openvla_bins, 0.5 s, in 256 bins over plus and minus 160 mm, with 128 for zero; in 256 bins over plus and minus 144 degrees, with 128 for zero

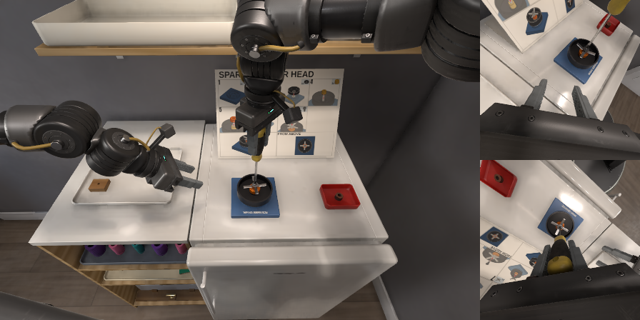R 43 -36 534, 0 69 73, -65 55 -52, 33. L -124 44 596, 59 28 76, 48 64 -61, 50. Base. Head 12 46. Camera 589, 0 -69 -72

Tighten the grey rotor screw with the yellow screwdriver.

127 124 124 128 120 120 0 128 128 128 128 128 128 115 128 128 128 128 128
